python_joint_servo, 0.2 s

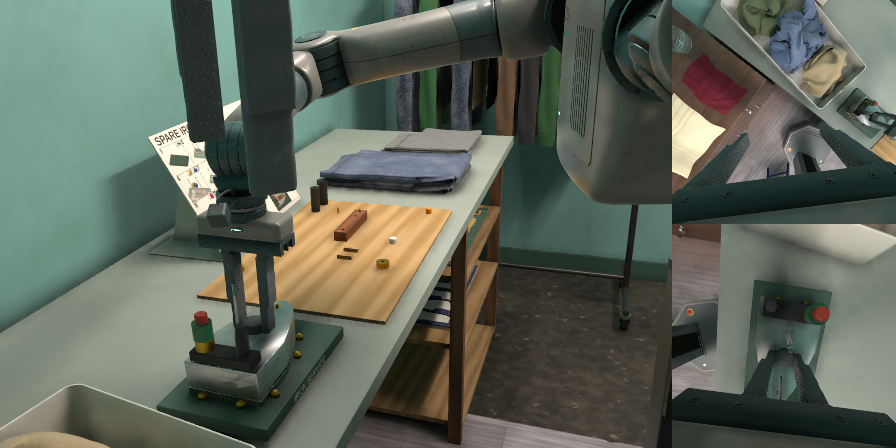R joints 80 13 -99 94 -101 80 9, 564 24 93, 0 0 -100, 96 -27 0, 35. L joints 135 75 -105 110 -69 112 -112, 444 480 470, 0 0 -100, 50 -86 0, 128. Torso joints 781. Base. Camera 338 870 565, 11 -93 -35, -99 -10 -4
right.servo_j([1.396, 0.222, -1.720, 1.643, -1.762, 1.395, 0.150])
right.gripper.move(0.035)
left.servo_j([2.355, 1.301, -1.834, 1.921, -1.197, 1.958, -1.948])
left.gripper.move(0.128)
torso.move(0.781)
base.move(0.000, 0.000, 0.000)

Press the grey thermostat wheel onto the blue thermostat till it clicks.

right.servo_j([1.391, 0.221, -1.723, 1.640, -1.767, 1.391, 0.150])
right.gripper.move(0.022)
